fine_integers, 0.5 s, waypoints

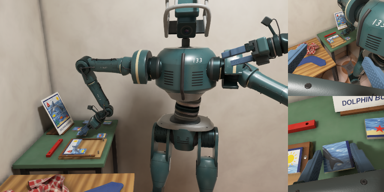R 30 -612 855, 24 -76 -60, -95 -30 0, 55. L 309 179 1329, -23 -92 -32, -89 33 -32, 110. Base. Camera 1142 101 1425, -93 -26 -27, -27 96 -3
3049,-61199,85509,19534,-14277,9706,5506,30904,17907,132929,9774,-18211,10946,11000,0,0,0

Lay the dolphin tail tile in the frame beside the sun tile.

9042,-55953,88868,19159,-14573,9588,4607,30906,17931,132925,9771,-18211,10951,11000,-6,2,-1
